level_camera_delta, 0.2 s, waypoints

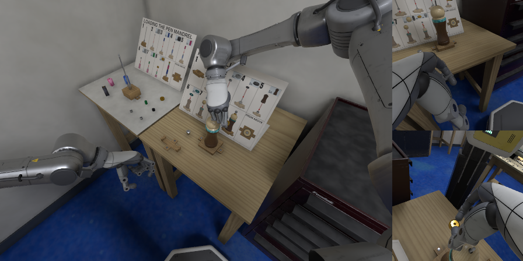R 102 439 413, 24 97 -6, -18 -1 -98, 4, tips 17 37 122, 19 66 124, 7 48 68, -11 47 61. L -180 562 249, 32 88 -36, -74 0 -67, 27, tips 15 -21 122, 17 -81 123, 7 -47 80, -11 -43 71. Base. Camera 625, 0 76 65, 100 0 0

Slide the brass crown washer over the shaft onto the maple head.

R474479522501502500496t501508497i501492496m500500501r500500501 L500500500500500500501t500501500i500500500m500500500r500500500 B500500500
